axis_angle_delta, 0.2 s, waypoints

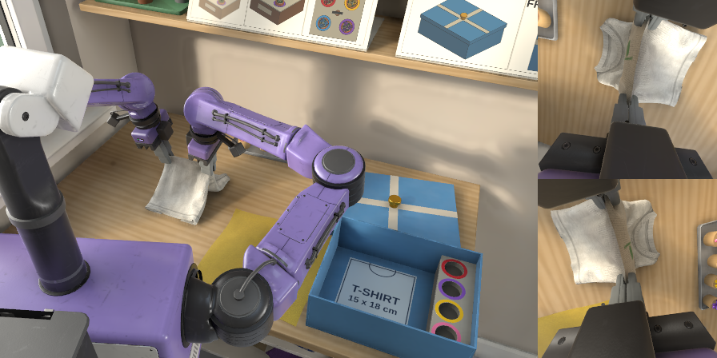R 552 -109 104, 24 7 -97, 92 -32 21, 5. L 587 5 105, 16 -19 -97, -94 27 -21, 5. Base. Camera -364 -311 841, 77 4 -64, 7 -100 1

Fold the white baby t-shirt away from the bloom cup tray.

right position: 0.2 0.0 0.3; rotation: -0.28 -0.91 -0.30 1.6; gripper: 0.0
left position: 0.3 -0.1 0.3; rotation: -0.29 -0.96 0.00 1.6; gripper: 0.0
base: 0.0 0.0 0.0
